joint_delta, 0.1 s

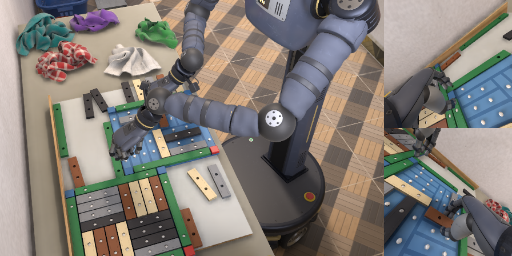R joints 7 28 -48 116 -15 -85 72, 425 -144 779, 6 -2 -100, 94 -33 7, 27, tips 14 24 125, 24 66 125, 6 66 124, -10 42 56, -22 42 51. L joints 55 13 -75 75 29 -60 50, 608 -15 822, -2 0 -100, -96 27 2, 32, tips 15 -24 124, 24 -70 126, 6 -70 125, -10 -40 66, -22 -39 60. Torso joints 735. Base. Camera 909 759 1810, -38 -56 -74, -83 56 0

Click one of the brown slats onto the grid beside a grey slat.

R510497517507550476477508t500496499i500505500m500507501r500500501l500499502 L503451499440495510495501t500501500i500500500m500500500r500500500l500500500 B500500500
